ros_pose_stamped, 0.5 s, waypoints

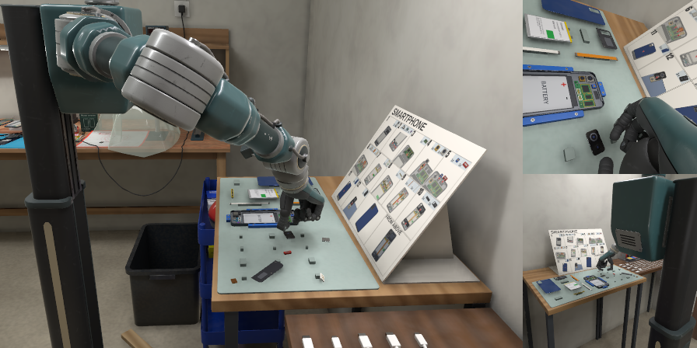R 454 -146 882, -12 1 -99, 67 74 -8, 12, tips 17 27 106, 18 65 107, 6 43 74, -10 40 66, -21 39 59. Base. Camera 308 -979 1306, 9 94 -33, 100 -8 2
pose: {position: {x: 0.4544, y: -0.1463, z: 0.8816}, orientation: {x: -0.358, y: -0.932, z: 0.017, w: 0.059}}
gripper: {position: 0.0122}
thumb: {thumb_x: 0.0174, thumb_y: 0.0267, thumb_z: 0.1064}
index: {index_x: 0.0176, index_y: 0.0645, index_z: 0.1074}
middle: {middle_x: 0.0059, middle_y: 0.0433, middle_z: 0.0736}
ring: {ring_x: -0.0097, ring_y: 0.0401, ring_z: 0.0661}
little: {little_x: -0.0209, little_y: 0.0389, little_z: 0.0593}
base: {forward: 0.0000, left: 0.0000, turn_left: 0.000}

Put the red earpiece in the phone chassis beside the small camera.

pose: {position: {x: 0.4395, y: -0.2093, z: 0.8632}, orientation: {x: -0.597, y: -0.802, z: -0.018, w: 0.020}}
gripper: {position: 0.0102}
thumb: {thumb_x: 0.0174, thumb_y: 0.0298, thumb_z: 0.1055}
index: {index_x: 0.0177, index_y: 0.0652, index_z: 0.1072}
middle: {middle_x: 0.0056, middle_y: 0.0434, middle_z: 0.0739}
ring: {ring_x: -0.0102, ring_y: 0.0402, ring_z: 0.0660}
little: {little_x: -0.0210, little_y: 0.0390, little_z: 0.0590}
base: {forward: 0.0003, left: 0.0002, turn_left: 0.000}
